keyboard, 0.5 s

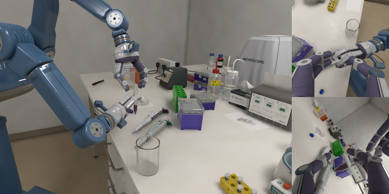R -53 280 682, 44 0 90, 42 -88 -21, 48, tips 0 -32 146, 12 24 146, -12 42 147. L -41 195 664, 26 90 -34, -83 3 -56, 42, tips 0 30 145, 12 -30 146, -12 -30 146. Camera 1311, 0 34 94, 100 -1 0

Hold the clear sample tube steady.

R> x1 L> a1 r15 w1
